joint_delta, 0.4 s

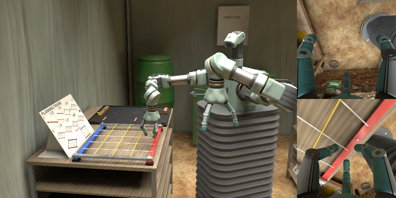R joints 83 30 -91 104 -136 114 55, 480 -138 90, 0 -11 -99, -95 31 -4, 44, tips 0 -30 147, 26 15 147, -26 15 146. L joints 119 72 -91 108 -132 148 -111, 383 417 327, 0 0 -100, 0 -100 0, 142, tips 0 82 147, 71 -41 147, -71 -41 147. Torso joints 356. Base. Camera 981 1462 743, -28 -92 -26, -95 30 -2

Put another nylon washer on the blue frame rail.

R545687418635505472294501t500500500i500500500m500500500 L500500500499500500499500 B500500500
